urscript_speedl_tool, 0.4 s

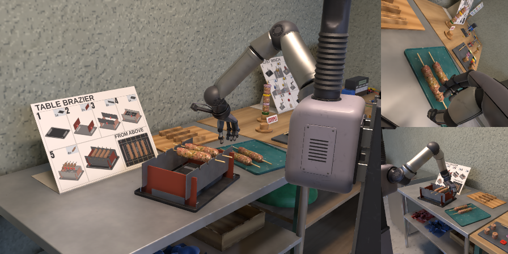R 135 526 1529, 0 100 0, 62 0 78, 33, tips 12 16 104, 18 62 105, 3 62 105, -10 63 102. Base. Camera 641, 1 30 95, 100 -2 0

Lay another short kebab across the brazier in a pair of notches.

speedl(in_tool([-0.011, 0.248, 0.063, -0.01, 0.01, 0.32]), a=5)
rq_move(149)
set_thumb([0.000, 0.000, 0.000])
set_index([0.000, 0.000, 0.000])
set_middle([0.000, 0.000, 0.000])
set_ring([0.000, 0.000, 0.000])
set_base([0.000, 0.000, 0.000])
